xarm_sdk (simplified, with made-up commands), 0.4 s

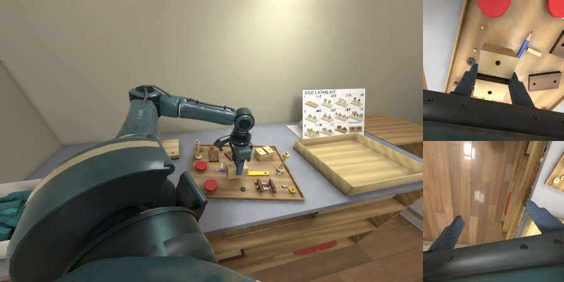R 480 -95 334, 0 0 -100, 0 100 0, 110. L 384 366 88, 0 0 -100, 41 91 0, 52. Base. Head 57 34. Camera 77 74 494, 45 69 -57, 84 -54 0
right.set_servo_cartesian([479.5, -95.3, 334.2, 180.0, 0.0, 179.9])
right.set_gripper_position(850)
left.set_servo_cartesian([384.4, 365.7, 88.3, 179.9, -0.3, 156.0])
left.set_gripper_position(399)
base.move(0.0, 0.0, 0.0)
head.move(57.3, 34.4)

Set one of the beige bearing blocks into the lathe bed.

right.set_servo_cartesian([479.4, -95.4, 334.2, 180.0, 0.0, 179.9])
left.set_servo_cartesian([377.5, 374.5, 116.6, 179.9, -0.3, 156.0])
left.set_gripper_position(323)
base.move(0.1, 0.0, 0.0)
